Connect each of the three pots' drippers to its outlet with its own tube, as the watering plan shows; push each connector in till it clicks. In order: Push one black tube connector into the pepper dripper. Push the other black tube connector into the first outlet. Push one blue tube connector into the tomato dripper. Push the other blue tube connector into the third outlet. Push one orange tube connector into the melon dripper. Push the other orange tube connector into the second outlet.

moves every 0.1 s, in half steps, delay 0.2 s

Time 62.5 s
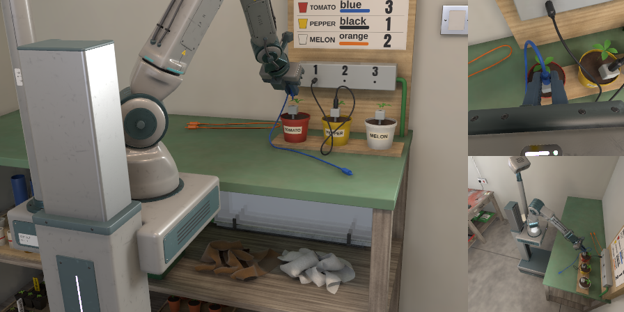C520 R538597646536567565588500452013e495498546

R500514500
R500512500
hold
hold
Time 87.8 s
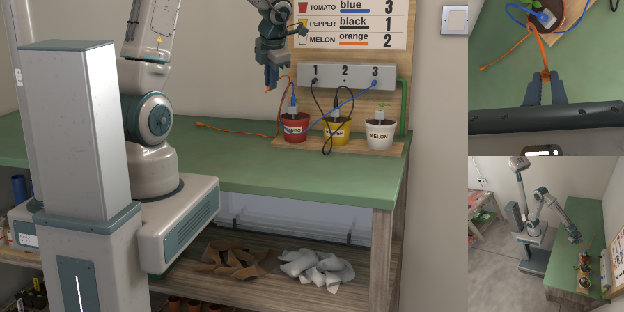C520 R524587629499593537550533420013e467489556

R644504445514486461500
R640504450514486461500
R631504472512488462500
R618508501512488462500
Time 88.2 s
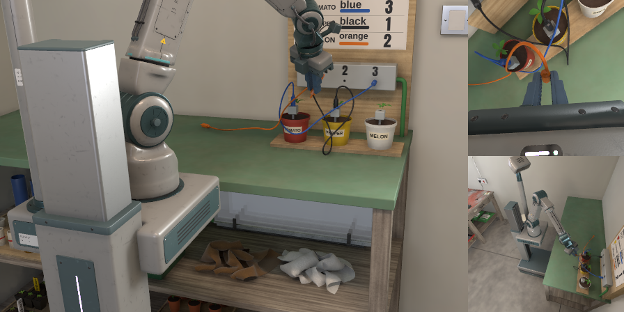C520 R553588617518587546565525428013e477491553

R601518539510488463500
R588526564509490464500
R577532565507492470500e576550505
R568528550506494475500
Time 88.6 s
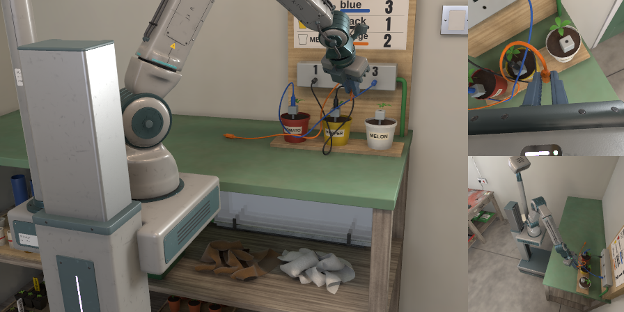C520 R579591618536575556577510437013e495500551

R558518523505496485500
R550506505503498493500
R536500497
R522498498
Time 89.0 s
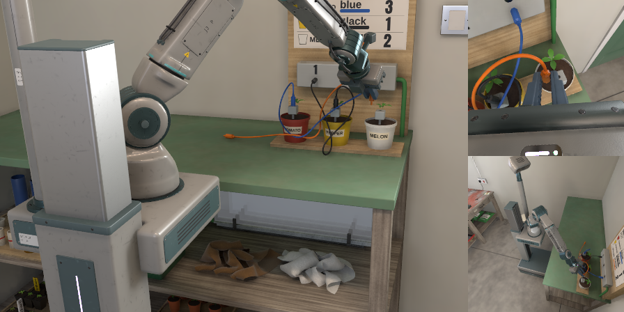C520 R593596625544567559580500440013e506507551

R509498499
hold
R500500500
hold
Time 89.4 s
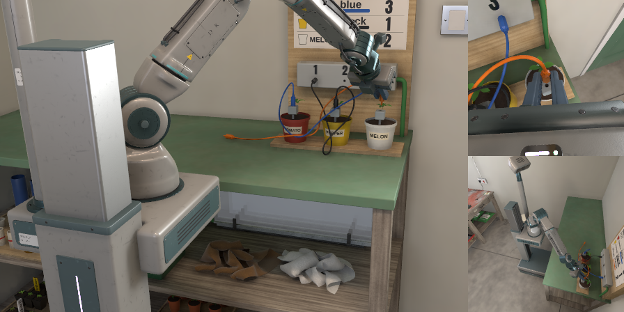C520 R597596625544567560580500441013e507509552

hold
hold
hold
hold
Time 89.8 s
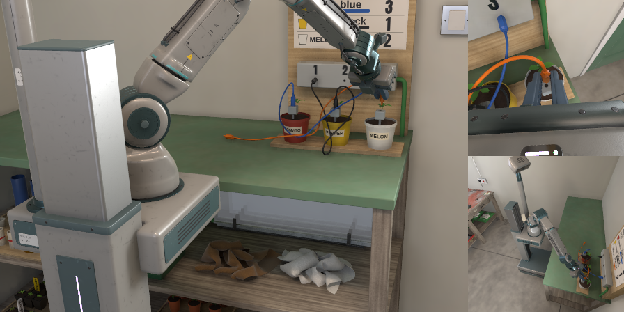C520 R597596625544567560580500441013e507509552

hold
hold
hold
hold
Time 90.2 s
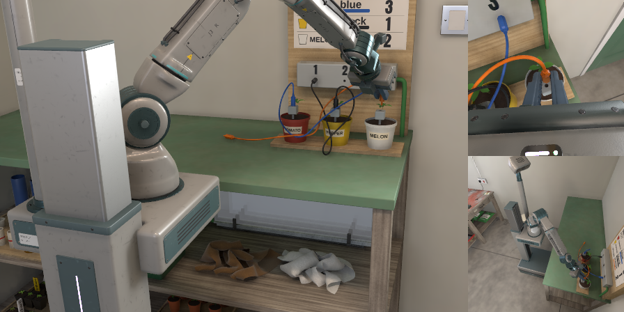C520 R597596625544567560580500441013e507509552

R497508499
R495516499
R496520498
R499518498
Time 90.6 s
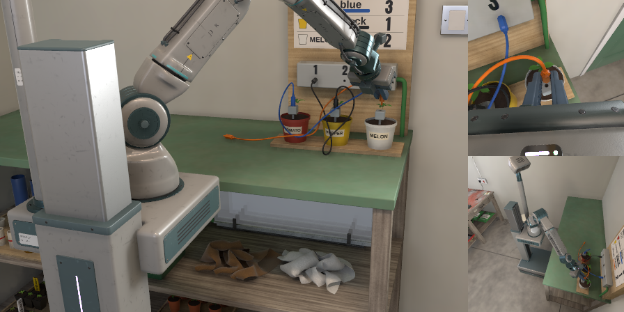C520 R597597625544567560580500440013e508509551

R500514500
R498512501
hold
hold
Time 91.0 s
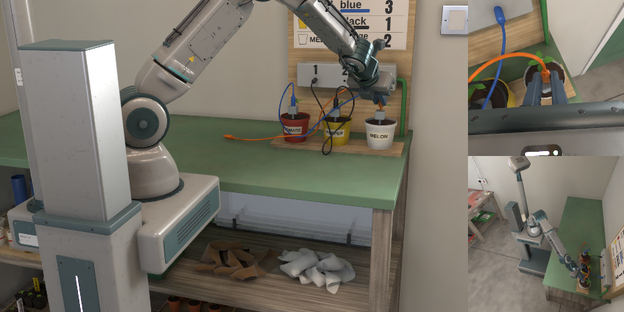C520 R596600624544567560580500441013e510510550

hold
R500510500
R500516500
R500522500
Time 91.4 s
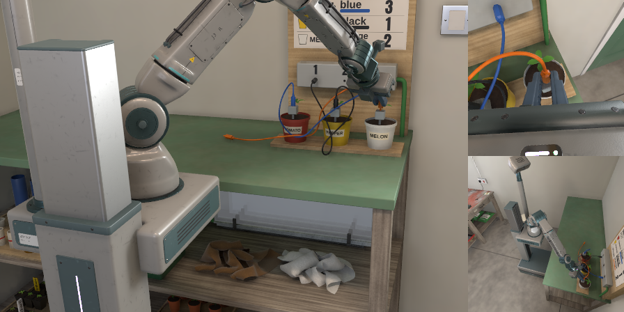C520 R596600624544567560580500440013e510511549

R500524500
hold
hold
R500514500
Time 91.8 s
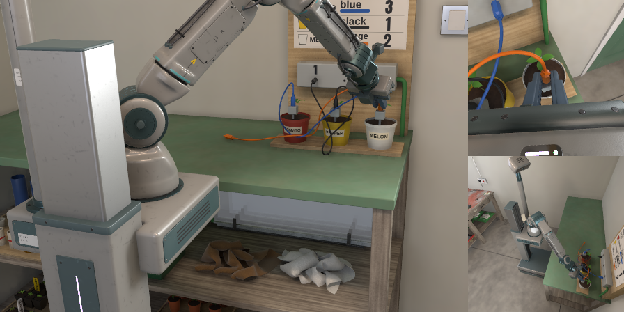C520 R596602624545566560580500441013e512512547

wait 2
R500506500
R500498500
hold
R500496500
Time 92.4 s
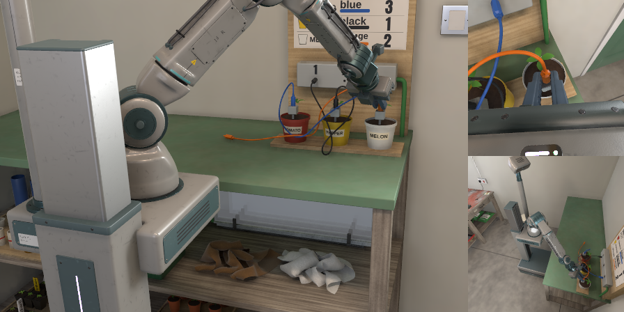C520 R596602624544566560580500441013e512512548

hold
hold
R500498500
R500498500502500499517
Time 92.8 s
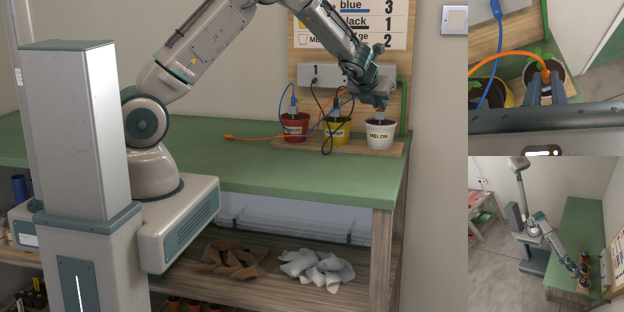C520 R596602624544567560580500441013e511512549

hold
R499500498500500500500
hold
hold
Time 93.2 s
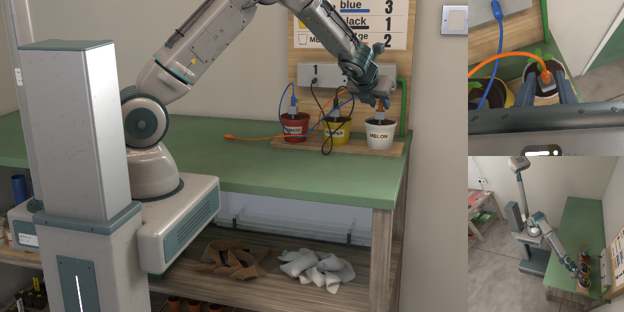C520 R596602624544567560580500440030e511512548

R496494493
R488486484
R479470469
R471458457497496499500
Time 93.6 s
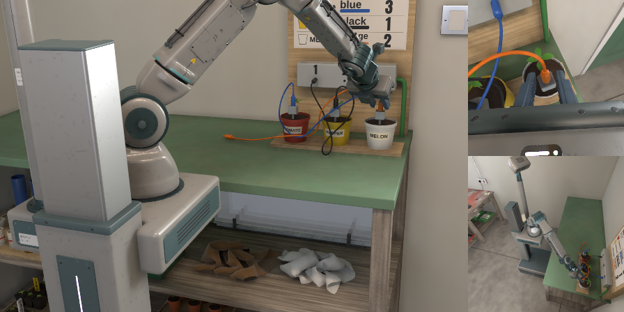C520 R596601623544567560580500440030e510510547

R463452438493490500500
R451454431488484500500
R431462441483476499500
R412472462478468499500
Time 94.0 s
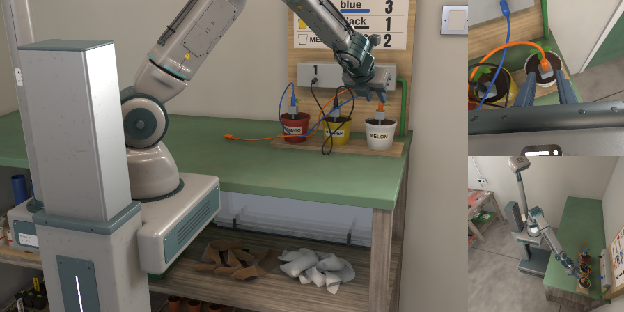C520 R589593614542569560583498444030e500501542

R389482502477462500500
R373490533478460502500
R360496555478460502500
R357498561479460501500
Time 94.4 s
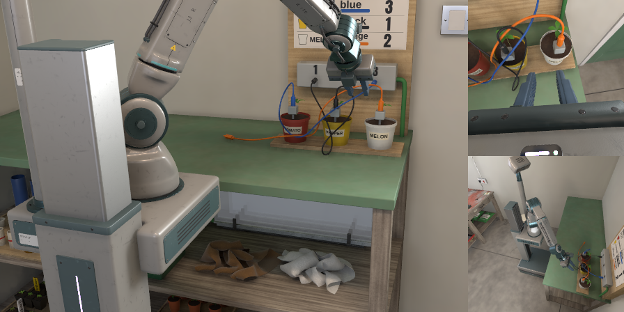C520 R574588608532575558591492460030e490494542

R360496562482460501500
R363496560483460503500
R362496558485458502500
R360496562488458503500
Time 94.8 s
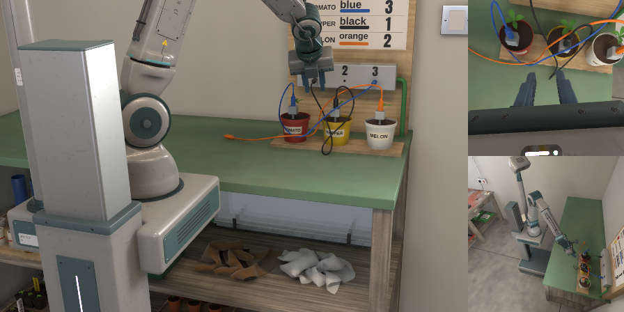C520 R543587621514584552599489491030e475489546

R360496562489458505500
R364500564491458505500
R379514571491456505500
R394532581494456506500
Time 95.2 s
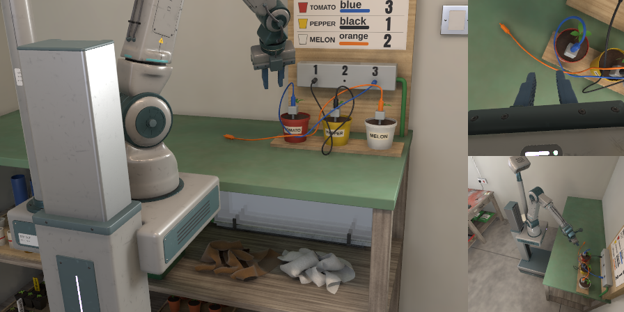C520 R515586633498589546597491521030e468487549

R416556593497456507500
R433570602501458509500
R446580600501460509500
R453584596501462509500
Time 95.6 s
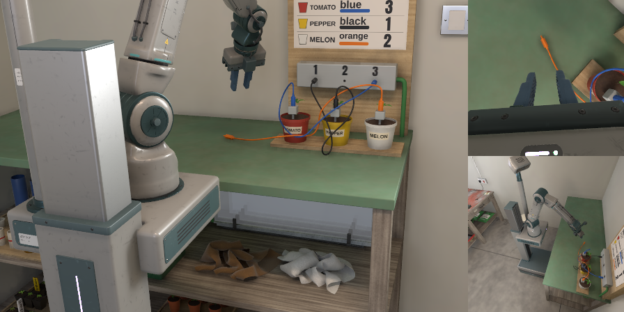C520 R497592647484590541589495546030e473491558

R462584577501470506500
R475580555502478503500
R489572528501488502500
R496564512
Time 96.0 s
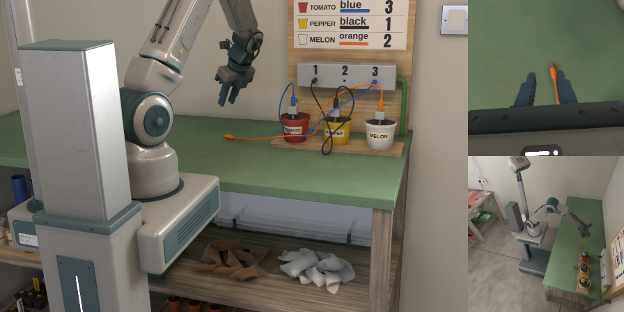C520 R487611667468589534573500569030e487509580

R499546503
R501530502
R502514499
hold
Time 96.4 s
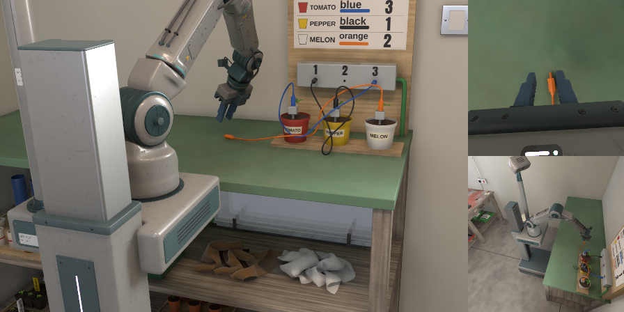C520 R486622670466588532570501571030e490514584

hold
R500498500
hold
R506506499500498500500
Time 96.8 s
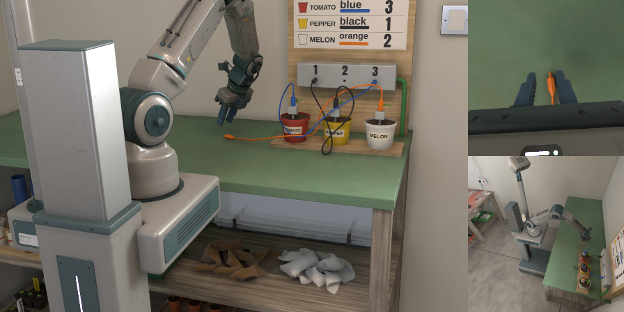C520 R486624670466588533570500571030e491515585

R516518495500496500500
R521532492500496500500
R517542494500496500500
R511542495e514526512
R506538499500498500500e510522513
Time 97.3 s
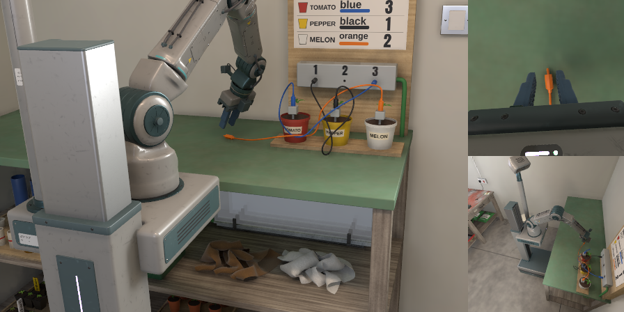C520 R489628669466588532568500573030e494519586

R502528499e508516509
R500520500e506512506
R500512500e504506502
Re501502502
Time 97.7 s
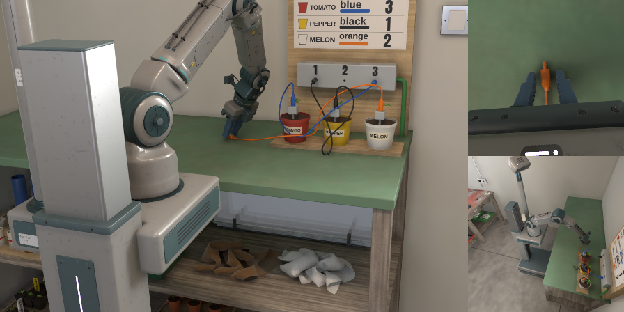C520 R490635669465588531567500574030e496523588

hold
hold
R500502500500500500470
hold
